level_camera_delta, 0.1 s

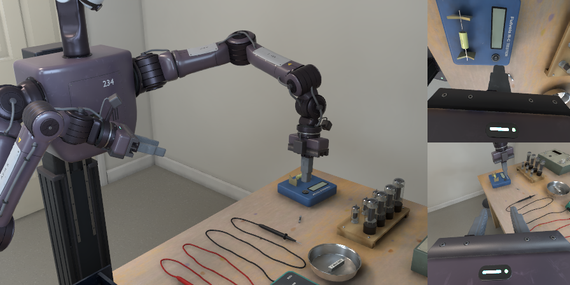R -157 461 1088, 82 44 38, 42 0 -91, 44. L 245 624 1223, -5 98 -18, 62 -11 -77, 0. Camera 708, -1 38 92, 100 3 0

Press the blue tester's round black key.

R500500502500500500500 L500521498496500500500
